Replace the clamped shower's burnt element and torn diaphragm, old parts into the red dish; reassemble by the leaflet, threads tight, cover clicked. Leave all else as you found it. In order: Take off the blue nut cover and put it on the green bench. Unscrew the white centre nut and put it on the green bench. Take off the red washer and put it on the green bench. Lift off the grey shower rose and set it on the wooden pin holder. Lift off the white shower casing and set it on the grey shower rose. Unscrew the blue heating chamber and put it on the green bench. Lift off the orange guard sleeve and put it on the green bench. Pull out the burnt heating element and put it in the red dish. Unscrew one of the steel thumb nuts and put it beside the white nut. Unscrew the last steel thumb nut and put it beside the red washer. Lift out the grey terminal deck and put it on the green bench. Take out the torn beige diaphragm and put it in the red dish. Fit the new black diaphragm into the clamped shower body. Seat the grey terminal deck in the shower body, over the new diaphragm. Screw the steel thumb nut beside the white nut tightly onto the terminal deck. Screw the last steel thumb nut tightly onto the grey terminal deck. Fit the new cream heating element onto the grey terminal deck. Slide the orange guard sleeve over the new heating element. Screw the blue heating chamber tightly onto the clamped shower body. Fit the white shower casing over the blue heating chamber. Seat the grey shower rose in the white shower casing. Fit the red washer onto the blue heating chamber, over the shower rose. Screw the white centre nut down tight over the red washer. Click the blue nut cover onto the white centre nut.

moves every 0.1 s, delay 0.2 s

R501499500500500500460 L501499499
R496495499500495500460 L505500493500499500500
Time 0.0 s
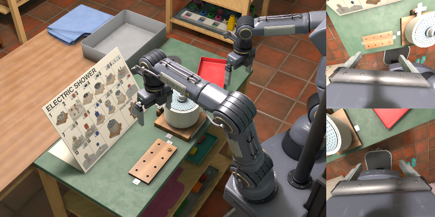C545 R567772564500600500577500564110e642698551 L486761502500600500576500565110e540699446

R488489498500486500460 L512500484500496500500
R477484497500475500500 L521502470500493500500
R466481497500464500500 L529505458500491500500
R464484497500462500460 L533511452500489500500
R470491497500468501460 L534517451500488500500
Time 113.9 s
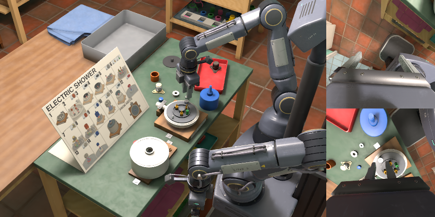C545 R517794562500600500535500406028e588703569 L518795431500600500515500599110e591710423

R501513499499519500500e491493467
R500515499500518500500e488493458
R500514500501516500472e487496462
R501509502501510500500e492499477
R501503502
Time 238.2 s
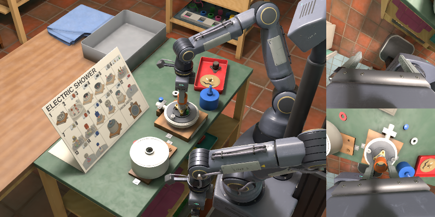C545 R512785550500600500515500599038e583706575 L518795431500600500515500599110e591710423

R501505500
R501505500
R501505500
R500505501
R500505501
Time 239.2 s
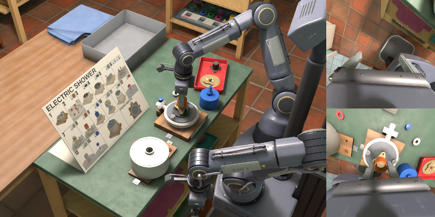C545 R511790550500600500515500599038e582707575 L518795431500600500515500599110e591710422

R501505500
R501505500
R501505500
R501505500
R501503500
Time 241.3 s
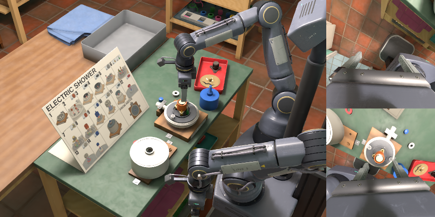C545 R513779552500600500494500600078e585706575 L518795431500600500515500599110e591710422

R541504535501452500500
R542517536501449499500
R539526533500452499500
R536531531500457499500
R529529525500467500500
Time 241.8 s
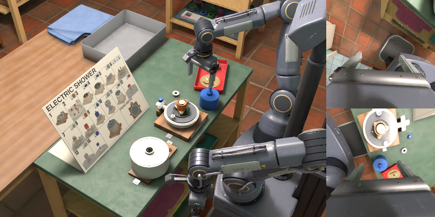C545 R534779569500600500417500557098e610702578 L519795431500600500515500599110e591710422

R519525516500478500500
R509516508500489500500
R503507502501496500500
hold
hold
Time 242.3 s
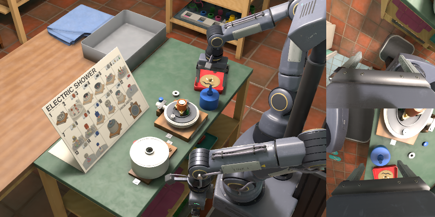C545 R543790577500600500403500525098e616702577 L519795431500600500515500599110e591710422

hold
hold
hold
R500500501
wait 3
R500510500
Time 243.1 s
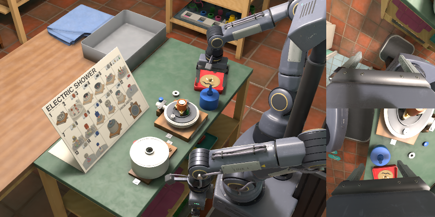C545 R543790577500600501403500524098e615702577 L519795431500600500515500599110e591710422

R501520500
R501526500
R501528500
R500529500499500500500
R500528499e487509515
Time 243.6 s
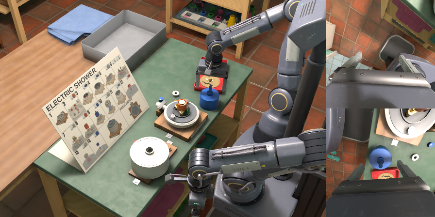C545 R543800577500600501403500524098e611704581 L519795431500600500515500599110e591710423

R500522500
R501516500
R501508500
hold
hold
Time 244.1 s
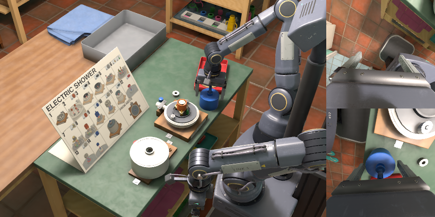C545 R543810577500600500403500524098e607707586 L518795431500600500515500599110e591710422

R500499499500500500460
R500499499500500500460
R500500500500500500460
R501500500500500500460
R501500500500500500490
R501500500500500500490
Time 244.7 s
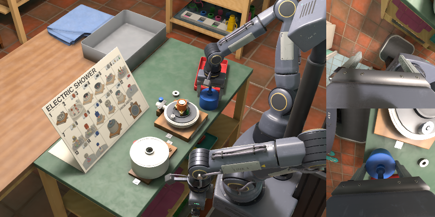C545 R543810577500600500403500524081e606707586 L518795431500600500515500599110e591710423

R500500500500500500490
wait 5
R500489500500498500500
R499477499500494500500
R493464493501481500500
R487456488501467500500
R481451483500455500500
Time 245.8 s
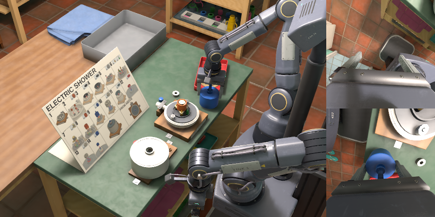C545 R543806577500600500402500521081e609706584 L518795431500600500515500599110e591710423

R479452481499448500500
R478455480500445500500
R479459481500445500500
R478460479500444500500
R477463479500445500500
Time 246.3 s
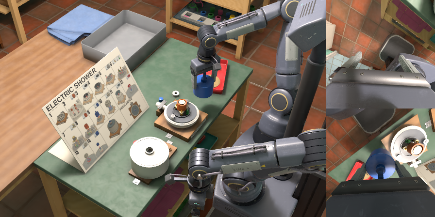C545 R532780568500600500422500437081e606706584 L518795431500600500515500599110e591710422

R474463476500444500500e463514511
R472467475500446500500
R472481476500454500500
R475497478500462500500
R483517484500469500500e462531516
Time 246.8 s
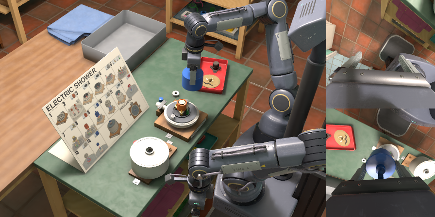C545 R519762556500600500509500400081e587713588 L518795431500600500515500599110e592710422

R491532490500473500500e456557535
R496541498499481500500e462564537
R499544500499491501500e479547525
R501540499e493525513
R502533499
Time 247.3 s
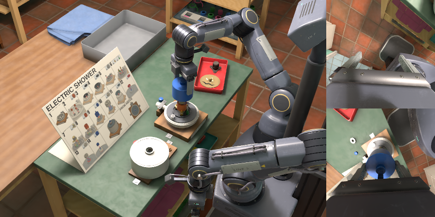C545 R512775550501600500554499416081e569736600 L518795431500600500515500599110e591710422

R501525499500500500500
R501521499
R501515500
R501507500
hold
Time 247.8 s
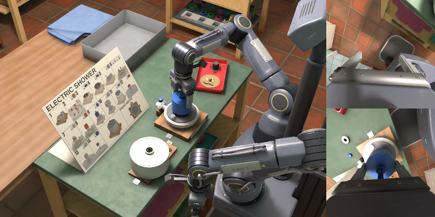C545 R512790550500600500554500416081e568741603 L518795431500600500515500599110e591710422

hold
R501499500
hold
R502499500
hold
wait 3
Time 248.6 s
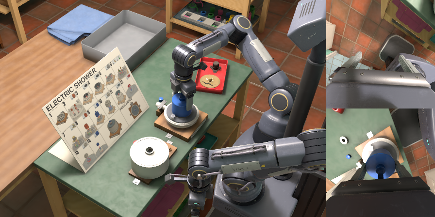C545 R512792550500600500554500416081e569741603 L518795431500600500515500599110e591710422

R501500500
R501501500
R501503500
R501503500
R501502500
R501500500
hold
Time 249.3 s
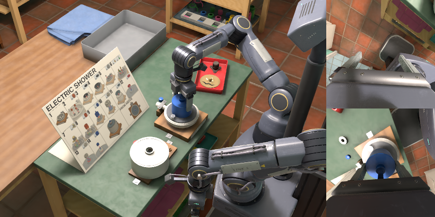C545 R512793550500600500554500416081e569742603 L518795431500600500515500599110e591710422

hold
R501500500500525500500e502495498
R501500500500550500500
R501500500500561500500
R501500500500562500500e507482493
R501500500500562500500
R501500500500562500500
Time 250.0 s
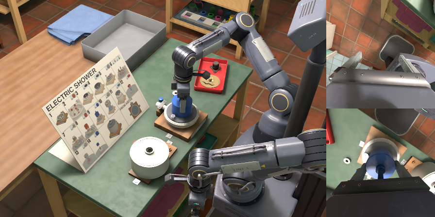C545 R512793550500600500478500402081e571735601 L518795431500600500515500599110e591710422

R501500500500562500500e507483490
R501500500500562500500
R501500500500562500500
R501500500500563500500e506483488
R501500500500564500500
